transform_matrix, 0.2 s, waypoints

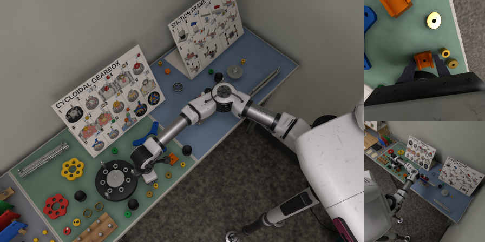R 457 546 23, 0 0 -100, -99 -11 0, 48. Base. Camera 79 569 1227, 41 -19 -89, -39 -92 1
matrix: 0.105 -0.994 0.000 0.457 -0.994 -0.105 0.002 0.546 -0.002 -0.001 -1.000 0.023; gripper: 0.048
base: 0.000 0.000 0.000

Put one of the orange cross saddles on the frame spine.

gripper: 0.029
